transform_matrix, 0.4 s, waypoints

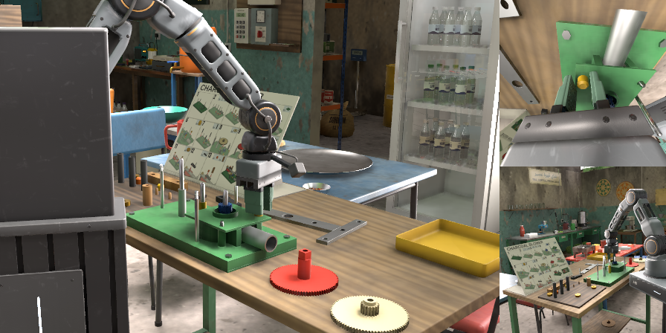R 106 -407 86, -1 -1 -100, -70 71 0, 26. Base. Camera -1087 -108 474, 95 -22 -24, -22 -97 1
matrix: -0.710 -0.704 -0.011 0.106 -0.704 0.710 -0.007 -0.407 0.012 0.003 -1.000 0.086; gripper: 0.026
base: 0.000 0.000 0.000

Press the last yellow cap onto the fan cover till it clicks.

matrix: -0.663 -0.749 -0.005 0.125 -0.749 0.663 0.003 -0.399 0.001 0.005 -1.000 0.160; gripper: 0.029
